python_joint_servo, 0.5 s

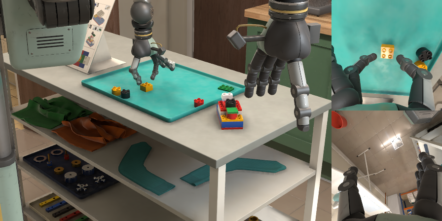R joints 2 130 -12 106 -69 36 18, 383 -550 345, 0 0 -100, 0 100 0, 126, tips 0 -75 145, 23 74 147, 0 74 147, -23 74 147. L joints 93 76 -118 115 -66 -12 151, 402 416 49, 4 2 -100, -91 -42 -4, 42, tips 0 30 145, 23 -102 129, 0 -29 147, -23 -102 129. Torso joints 818. Base. Camera -42 -1297 702, 26 88 -40, 96 -29 -1
right.servo_j([0.043, 2.276, -0.207, 1.849, -1.207, 0.633, 0.307])
right.gripper.move(0.126)
right.move_thumb(0.000, -0.075, 0.145)
right.move_index(0.023, 0.074, 0.147)
right.move_middle(0.000, 0.074, 0.147)
right.move_ring(-0.023, 0.074, 0.147)
left.servo_j([1.622, 1.321, -2.055, 1.998, -1.147, -0.207, 2.640])
left.gripper.move(0.042)
left.move_thumb(0.000, 0.030, 0.145)
left.move_index(0.023, -0.102, 0.129)
left.move_middle(0.000, -0.029, 0.147)
left.move_ring(-0.023, -0.102, 0.129)
torso.move(0.818)
base.move(0.000, 0.000, 0.000)

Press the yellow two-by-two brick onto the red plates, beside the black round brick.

left.servo_j([1.567, 1.297, -2.068, 1.962, -1.083, -0.228, 2.620])
left.move_ring(-0.023, -0.103, 0.129)
